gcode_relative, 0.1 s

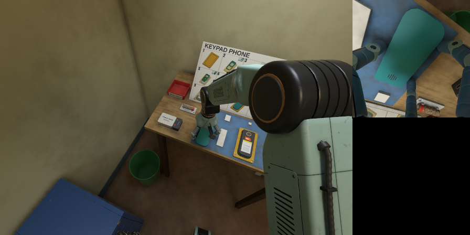R 459 254 15, 1 0 -100, 4 100 0, 87, tips 0 -51 147, 45 26 147, -45 26 147. Base. Camera 41 235 693, 54 20 -82, 35 -94 0

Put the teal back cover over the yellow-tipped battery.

G91 G1 X0.0 Y0.0 Z0.0 A0.0 B0.0 C0.0 S81.8
M100 (thumb) 0.0 3.9 0.1
M100 (index) -2.2 -0.8 -0.1
M100 (middle) 2.1 -1.0 -0.1
